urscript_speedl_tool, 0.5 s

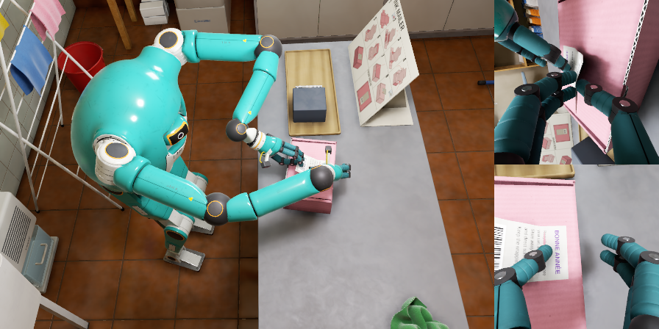R 182 1282 801, 25 76 60, 97 -17 -20, 60, tips 0 -39 145, 12 38 147, -12 38 147. L 75 1267 826, 80 57 -16, -56 82 12, 0, tips 0 7 145, 12 -7 146, -12 -7 148. Base. Camera 1386, -6 84 54, 100 7 0

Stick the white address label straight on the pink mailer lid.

speedl(in_tool([-0.013, -0.003, 0.015, 0.00, 0.00, 0.00]), a=5) # right
rq_move(132) # right
set_thumb([0.000, 0.000, 0.000]) # right
set_index([0.000, 0.000, 0.000]) # right
set_middle([0.000, 0.000, 0.000]) # right
speedl(in_tool([0.000, 0.000, 0.000, 0.00, 0.00, 0.00]), a=5) # left
rq_move(255) # left
set_thumb([0.000, 0.000, 0.000]) # left
set_index([0.000, 0.000, 0.000]) # left
set_middle([0.000, 0.003, -0.002]) # left
set_base([0.000, 0.000, 0.000])
